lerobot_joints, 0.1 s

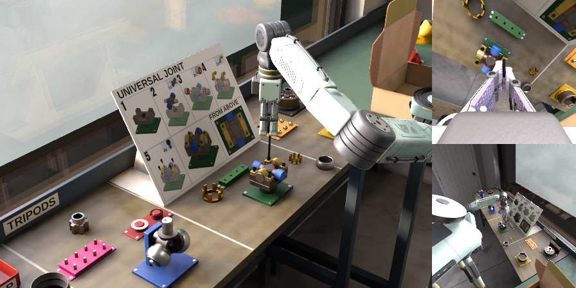R joints -62 108 65 110 -116 -105 -60, 634 18 168, 0 0 -100, 7 -100 0, 4. Torso joints 619. Base. Camera 498 1368 876, 17 -86 -49, -98 -20 0
{"j1.pos": -61.9, "j2.pos": 108.1, "j3.pos": 65.4, "j4.pos": 109.8, "j5.pos": -116.3, "j6.pos": -105.4, "j7.pos": -59.7, "grip.pos": 3, "t1.pos": 618.5, "forward.pos": 0.0, "left.pos": 0.0, "turn_left.pos": 0.0}

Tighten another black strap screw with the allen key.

{"j1.pos": -61.3, "j2.pos": 107.4, "j3.pos": 64.9, "j4.pos": 109.8, "j5.pos": -116.0, "j6.pos": -106.1, "j7.pos": -32.4, "grip.pos": 0, "t1.pos": 618.3, "forward.pos": 0.0, "left.pos": 0.0, "turn_left.pos": 0.0}
